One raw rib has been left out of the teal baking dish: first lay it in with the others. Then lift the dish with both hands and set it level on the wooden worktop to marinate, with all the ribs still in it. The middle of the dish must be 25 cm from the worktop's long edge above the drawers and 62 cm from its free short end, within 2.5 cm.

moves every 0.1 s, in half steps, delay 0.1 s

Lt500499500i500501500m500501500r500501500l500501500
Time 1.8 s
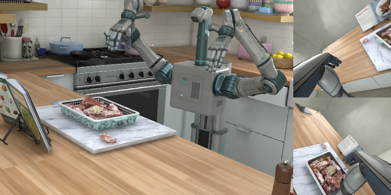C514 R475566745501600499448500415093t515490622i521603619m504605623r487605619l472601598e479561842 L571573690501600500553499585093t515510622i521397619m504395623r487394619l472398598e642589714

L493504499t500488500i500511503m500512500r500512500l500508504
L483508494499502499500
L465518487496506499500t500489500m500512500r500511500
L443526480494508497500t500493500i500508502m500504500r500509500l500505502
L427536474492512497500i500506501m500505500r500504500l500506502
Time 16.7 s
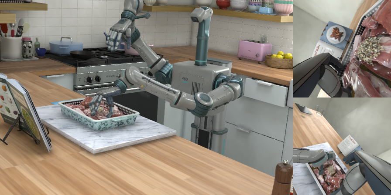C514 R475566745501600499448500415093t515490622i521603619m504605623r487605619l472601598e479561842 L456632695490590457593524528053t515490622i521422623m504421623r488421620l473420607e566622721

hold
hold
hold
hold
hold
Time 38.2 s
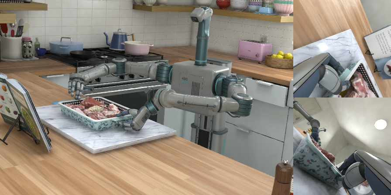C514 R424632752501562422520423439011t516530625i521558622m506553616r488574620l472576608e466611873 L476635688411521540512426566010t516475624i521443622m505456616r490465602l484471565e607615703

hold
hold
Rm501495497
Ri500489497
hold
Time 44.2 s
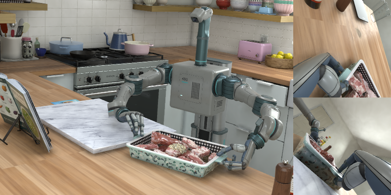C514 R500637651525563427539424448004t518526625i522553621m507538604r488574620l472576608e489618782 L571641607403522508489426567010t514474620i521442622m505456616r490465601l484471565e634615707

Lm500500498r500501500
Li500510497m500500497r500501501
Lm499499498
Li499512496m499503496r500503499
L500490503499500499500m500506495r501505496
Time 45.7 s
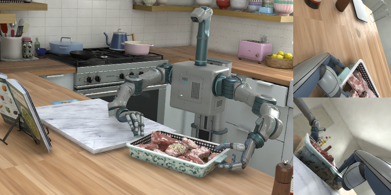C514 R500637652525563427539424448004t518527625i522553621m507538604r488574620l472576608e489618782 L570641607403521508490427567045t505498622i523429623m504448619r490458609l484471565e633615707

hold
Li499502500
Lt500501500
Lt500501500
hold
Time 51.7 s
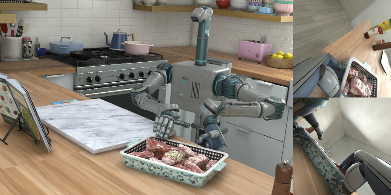C514 R524638647476563427500424435031t515526621i521572623m504571623r487572620l472574608e499629778 L565641626451521415435427520048t505503621i522433623m504448621r490459609l484471565e645619711

R496500487t501507499 L496502490i499494500
Li499492500
Rt501506499 Li499493500m500501499
L500502497i500502500m500500499
Rt500505499 Li500508499
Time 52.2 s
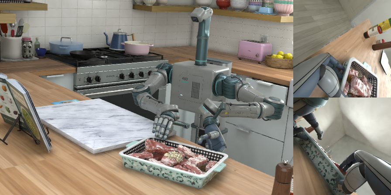C514 R523638646475563426500424435030t515526621i521572623m504571623r487572620l472574608e500629777 L564641625451521415435427520051t505503621i521425624m504449620r490459609l484471565e644619711

hold
Rt500504500
Rt500503500 Li501502500m500500501
hold
Rt500502499
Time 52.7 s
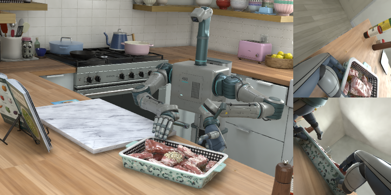C514 R523638646476563426500424435029t515527622i521572623m504571623r487572620l472574608e500629777 L565641625451521415435427520047t505503621i521434623m504448621r490459609l484471565e644619711

Rt500501499
L500500500i499500500
R500498503t500500499 L500500503
R503498508t499500500e494508506 L501500507
R503498517t500498501 L503498517
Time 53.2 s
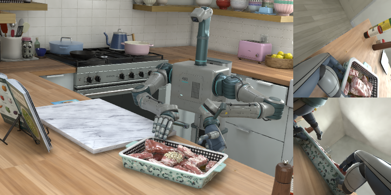C514 R524637646476563426500424435029t515527621i521572623m504571623r487572620l472574608e500630778 L565641626451521415435427520047t505503621i521434623m504448621r490459609l484471565e645618711

R504498524t500497501 L504498524
R507492530 L506492528
R508486534 L507486533
R508474537 L507474535
R507464535e472492517 L508464537
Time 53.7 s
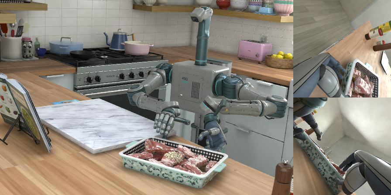C514 R525634655476563426500424435032t515524622i521572623m504571623r487572620l472574608e493629782 L566638634451521415435427520047t505503621i521434623m504448621r490459609l484471565e649616713

R507452535 L508454537
R508446534 L508448534
R508448531 L506450531
R507454527e483478508 L506456528
R503468520e490488504 L503468520
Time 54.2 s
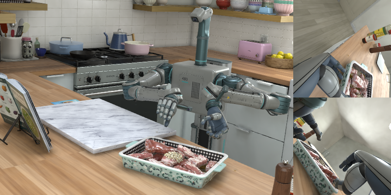C514 R527622664476563426500424435032t515524622i521572623m504571623r487572620l472574608e486624785 L568625643451521415435427520047t505503621i521434623m504448621r490459609l484471565e652613715

R503478511 L503480511
R501490504 L501490504
hold
L500500500
hold
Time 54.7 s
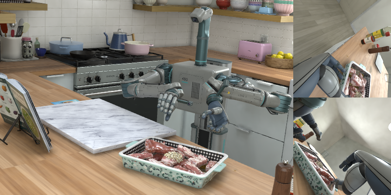C514 R527619666476563426500424435032t515524622i521572623m504571623r487572620l472574608e485622785 L569622645451521415435427520047t505503621i521434623m504448621r490459609l484471565e653613716

hold
hold
hold
hold
L499502499
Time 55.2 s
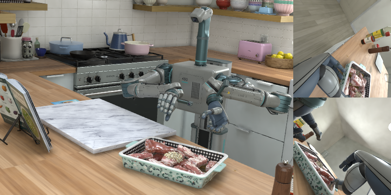C514 R527619665476563426500424435032t515524622i521572623m504571623r487572620l472574608e485622785 L569622645451521415435427520047t505503621i521434623m504448621r490459609l484471565e653613716

hold
L500500500
hold
hold
hold
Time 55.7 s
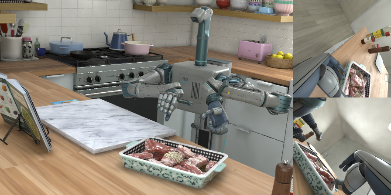C514 R527619665476563426500424435032t515524622i521572623m504571623r487572620l472574608e486622785 L569622644451521415435427520047t505503621i521434623m504448621r490459609l484471565e653613716

hold
hold
hold
hold
hold
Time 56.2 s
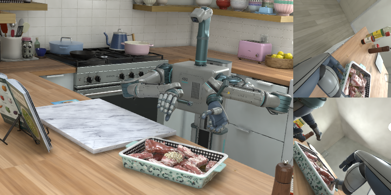C514 R527619665476563426500424435032t515524622i521572623m504571623r487572620l472574608e485622785 L569622644451521415435427520047t505503621i521434623m504448621r490459609l484471565e653613716

hold
hold
hold
hold
hold
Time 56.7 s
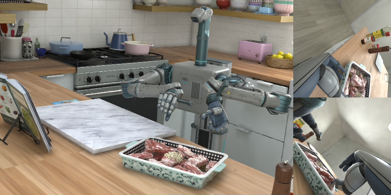C514 R527619665476563426500424435032t515524622i521572623m504571623r487572620l472574608e485622785 L569622644451521415435427520047t505503621i521434623m504448621r490459609l484471565e653613716

hold
hold
hold
hold
hold
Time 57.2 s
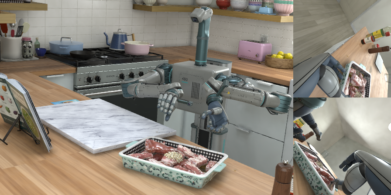C514 R527619665476563426500424435032t515524622i521572623m504571623r487572620l472574608e485622785 L569622644451521415435427520047t505503621i521434623m504448621r490459609l484471565e653613716

hold
hold
hold
hold
hold
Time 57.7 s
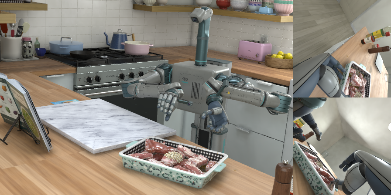C514 R527619665476563426500424435032t515524622i521572623m504571623r487572620l472574608e485622785 L569622644451521415435427520047t505503621i521434623m504448621r490459609l484471565e653613716

hold
hold
hold
hold
hold
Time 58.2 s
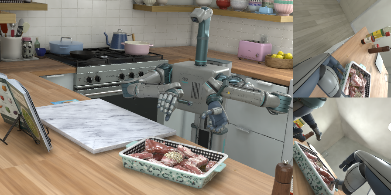C514 R527619665476563426500424435032t515524622i521572623m504571623r487572620l472574608e485622785 L569622644451521415435427520047t505503621i521434623m504448621r490459609l484471565e653613716

done
